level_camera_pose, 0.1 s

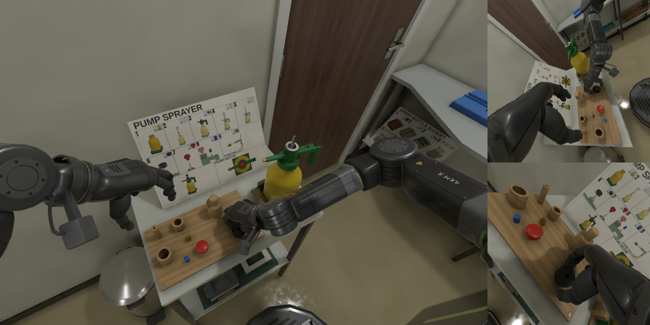R 8 685 311, 0 100 0, -76 0 65, 55, tips 15 12 125, 24 82 126, 6 82 125, -10 40 66, -21 39 60. L -166 401 219, 1 100 0, -65 0 -76, 73, tips 15 -5 124, 23 -92 126, 7 -93 125, -10 -40 66, -21 -39 60. Base. Camera 703, 3 76 64, 100 -3 0
R502671328500600500424500565055t500500500i500500500m500500500r500500500l500500500 L458600305501600500435500424073t500500500i500500500m500500500r500500500l500500500 B500500500

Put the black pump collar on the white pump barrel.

R502672328500600500424500565055r500499500l499500500 L458600305501600500435500424057t500492500i500509500m500512500
